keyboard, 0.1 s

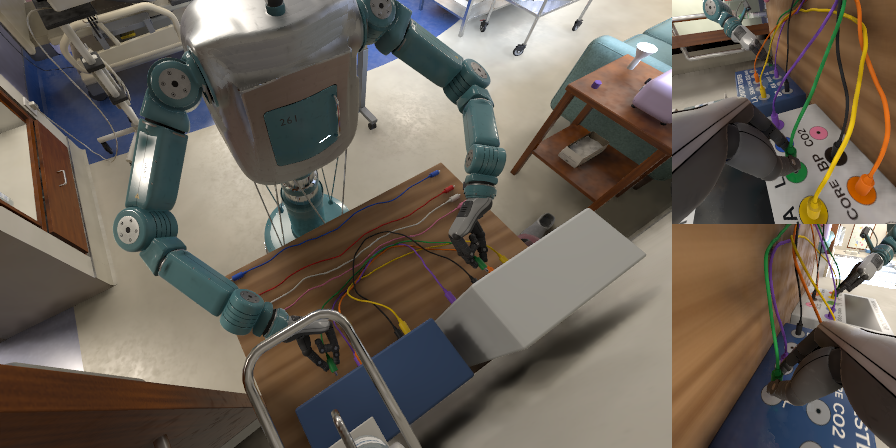R -35 728 82, 42 57 -71, 86 -1 50, 2, tips 16 35 124, 15 59 126, 7 45 63. L 303 658 287, 42 57 -70, 86 1 52, 2, tips 15 -35 125, 15 -60 126, 7 -45 63. Base. Camera 1582, -3 86 51, 100 3 0

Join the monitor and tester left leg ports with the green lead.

R> d1 f1 s1 x2 L> f1 s2 x2
